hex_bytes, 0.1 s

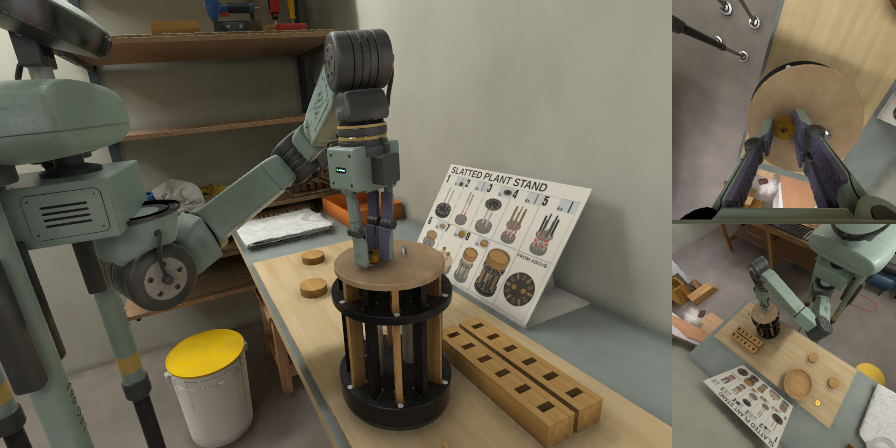R 30 203 496, 0 100 0, 74 0 67, 25. Base. Camera 1272, -3 31 95, 100 9 0

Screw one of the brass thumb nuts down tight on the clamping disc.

7FF8087F480080180DFF5800800800
